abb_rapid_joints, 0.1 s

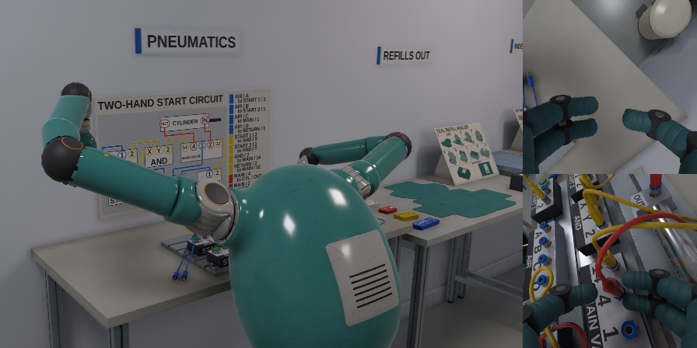R joints 60 106 -41 117 146 -61 34, 390 -244 928, -8 71 -70, 93 -19 -30, 21, tips 0 -20 129, 12 18 130, -12 19 131. L joints 155 98 -104 99 -64 108 73, 433 383 1101, -1 0 -100, 76 65 -1, 21, tips 0 20 130, 12 -18 130, -12 -18 131. Torso joints 392. Base. Camera -955 918 1489, 75 -62 -24, -63 -78 2
T_ROB_R: MoveAbsJ [59.6,106.0,-41.1,117.2,146.4,-61.1,33.8], vmax, fine, tool0;
T_ROB_R: g_MoveTo 21.0;
T_ROB_R: Set_thumb [0.0,-19.6,129.4];
T_ROB_R: Set_index [11.5,18.4,130.3];
T_ROB_R: Set_middle [-11.5,18.8,130.6];
T_ROB_L: MoveAbsJ [155.1,98.1,-103.7,99.0,-64.3,107.6,72.6], vmax, fine, tool0;
T_ROB_L: g_MoveTo 21.2;
T_ROB_L: Set_thumb [0.0,19.9,129.7];
T_ROB_L: Set_index [11.5,-18.3,130.3];
T_ROB_L: Set_middle [-11.5,-18.5,130.6];
Set_torso [392.3];
Set_base [0.0,0.0,0.0];

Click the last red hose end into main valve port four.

T_ROB_R: MoveAbsJ [58.3,108.8,-41.5,119.3,148.0,-56.8,34.7], vmax, fine, tool0;
T_ROB_R: g_MoveTo 20.8;
T_ROB_R: Set_index [11.5,18.3,130.3];
T_ROB_R: Set_middle [-11.5,18.1,130.6];
T_ROB_L: g_MoveTo 21.0;
T_ROB_L: Set_thumb [0.0,20.2,129.6];
T_ROB_L: Set_index [11.5,-18.2,130.4];
T_ROB_L: Set_middle [-11.5,-18.2,130.5];
